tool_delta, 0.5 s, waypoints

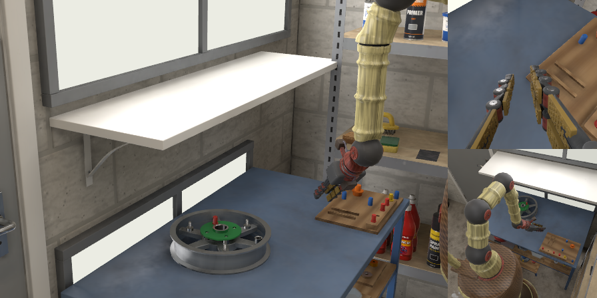R 311 705 1678, -25 71 66, 94 2 34, 26. Base. Camera 819, 1 32 95, 100 -2 0

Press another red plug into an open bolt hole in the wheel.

R485703513476507522500 B500500500
